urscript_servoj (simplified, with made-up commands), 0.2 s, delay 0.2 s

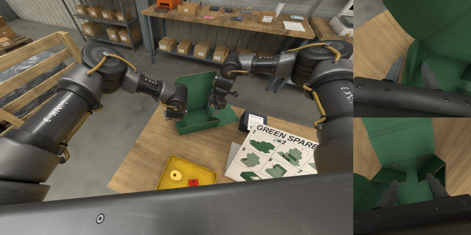R joints 92 31 -112 89 -66 5 49, 547 -251 82, -2 6 -100, -99 -16 1, 62. L joints 92 -11 -122 90 -62 -29 24, 541 -38 70, 52 -3 -86, 17 -98 14, 42. Torso joints 804. Base. Head -5 55. Camera 116 -6 649, 57 -5 -82, -9 -100 0
right: servoj([1.6028, 0.5457, -1.9604, 1.5590, -1.1553, 0.0861, 0.8608])
right: rq_move(110)
left: servoj([1.6086, -0.1892, -2.1270, 1.5740, -1.0820, -0.4989, 0.4175])
left: rq_move(158)
set_torso([0.804])
set_base([0.000, 0.000, 0.0000])
set_head([-0.0887, 0.9607])

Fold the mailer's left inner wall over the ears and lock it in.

right: servoj([1.5786, 0.5476, -1.9647, 1.5507, -1.1326, 0.0633, 0.8513])
right: rq_move(111)
left: servoj([1.5060, -0.2251, -2.1079, 1.3899, -1.1840, -0.4744, 0.2760])
left: rq_move(186)
set_torso([0.800])
set_base([0.000, 0.000, -0.0003])
set_head([-0.0876, 0.9602])
